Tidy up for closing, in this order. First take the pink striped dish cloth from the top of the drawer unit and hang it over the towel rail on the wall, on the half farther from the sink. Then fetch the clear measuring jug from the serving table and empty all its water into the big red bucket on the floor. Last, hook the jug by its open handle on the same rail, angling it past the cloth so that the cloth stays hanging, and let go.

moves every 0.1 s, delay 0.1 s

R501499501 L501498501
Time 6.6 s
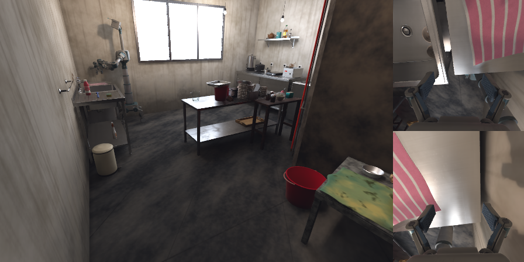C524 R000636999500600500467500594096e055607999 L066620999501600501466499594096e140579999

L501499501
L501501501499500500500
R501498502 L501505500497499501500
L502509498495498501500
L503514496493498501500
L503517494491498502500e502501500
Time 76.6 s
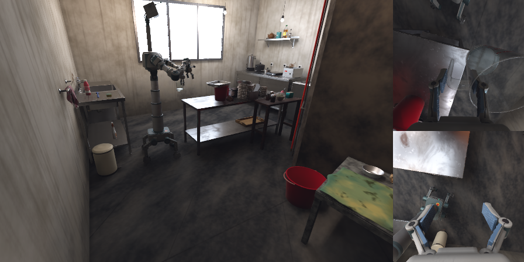C524 R479599864521597515560499420096e437580789 L444640984500600499438501578048e382560999

B506470492
B508464491
B509459490
B509454488
B510449486
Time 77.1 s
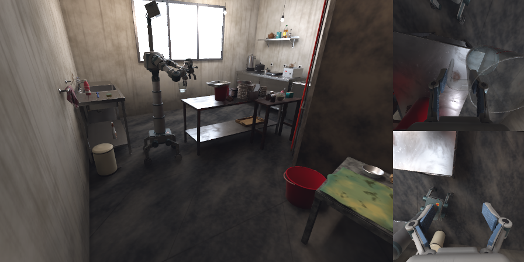C524 R489599838521597514557500418096e442580767 L459640959500600500441500581048e397560999

B511444485
B512440485
B513437484
B513434482
B513431481
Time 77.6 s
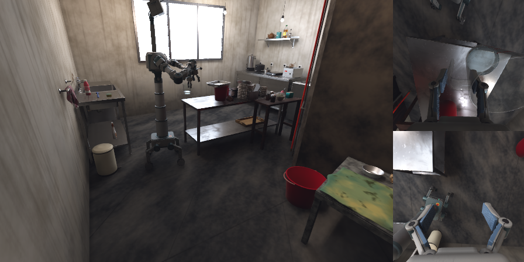C524 R501599800522597513551500414096e450580733 L478640923500600500446500584048e418560976

B514429481
B514428481
B514427481
B514427481
B514429482
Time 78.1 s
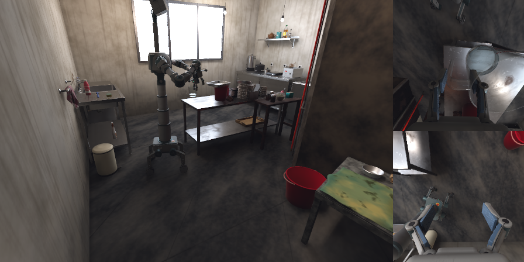C524 R511599754523597511545500411096e456580692 L497639878500600500452500588048e441560936

B514430482
B514432482
B513434482
B512437483
B512441485
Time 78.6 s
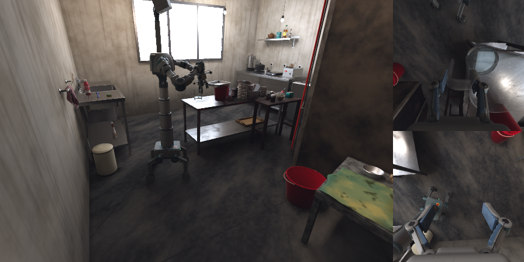C524 R518599716524597510540500408096e460580653 L511640840500600500457500590048e461560898

L498497501 B511445486
B510450487
B509455488
B508461489
B507467491
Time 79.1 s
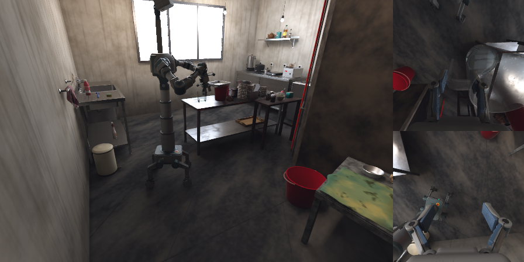C524 R522599684524597509535500406096e461580625 L521639809500600500462500592048e473560870

B505473493
B504479495
B503486496
B502493498
B501498499
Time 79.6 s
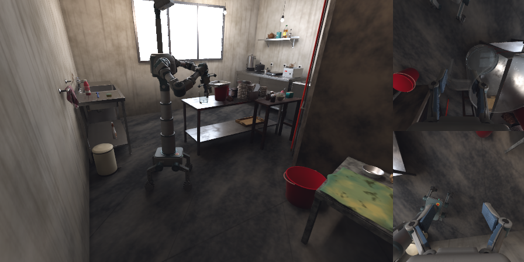C524 R522599672524597509534500406096e461580615 L524639797500600500463500593048e477560859

B504502497
B509504494
B515505492
B519506489
B524507486
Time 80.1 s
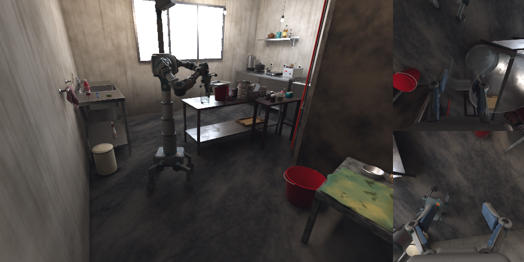C524 R526599673525597508531500405096e464580616 L531639798500600500465500594048e486560859

B529509483
B534511480
B537513477
B541514475
B546515473
